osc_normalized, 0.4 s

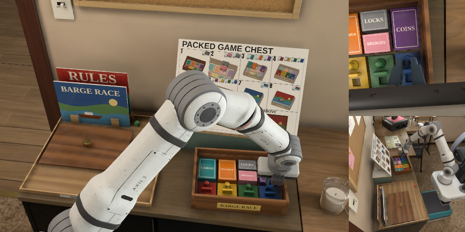R 449 -454 78, 36 2 -93, 5 -100 0, 14. Base. Camera -395 -282 1007, 76 12 -64, 15 -99 0

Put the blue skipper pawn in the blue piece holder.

[-0.006, -0.003, -0.132, 0.000, 0.000, 0.000, 1.00, 0.000, 0.000, 0.000]
